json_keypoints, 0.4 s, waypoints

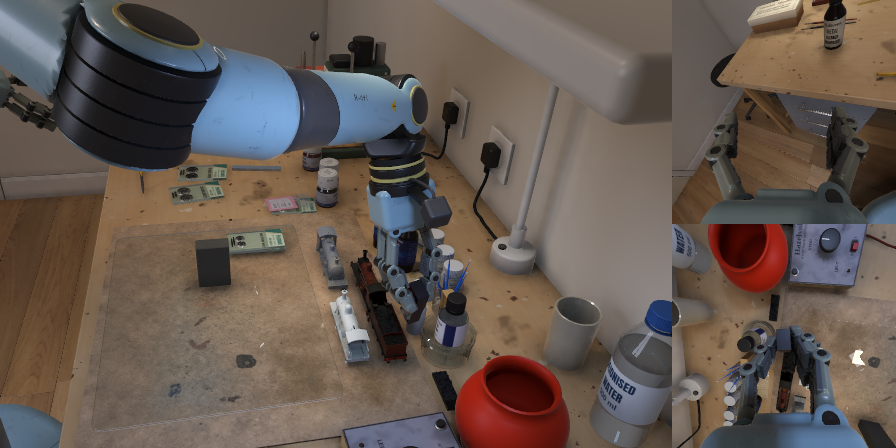R 305 -682 129, -9 -30 -95, -80 59 -11, 16. L 473 246 93, 85 -18 -50, -38 -86 -34, 104. Camera -246 -893 599, 72 43 -54, 54 -84 5
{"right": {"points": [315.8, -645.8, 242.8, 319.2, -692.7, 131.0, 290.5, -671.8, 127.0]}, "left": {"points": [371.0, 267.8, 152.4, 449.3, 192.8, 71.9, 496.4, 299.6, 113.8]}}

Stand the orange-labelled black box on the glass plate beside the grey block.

{"right": {"points": [280.6, -535.2, 234.8, 298.5, -590.2, 129.2, 278.9, -587.4, 126.3]}, "left": {"points": [371.1, 267.8, 152.5, 449.4, 192.8, 72.0, 496.5, 299.6, 113.8]}}
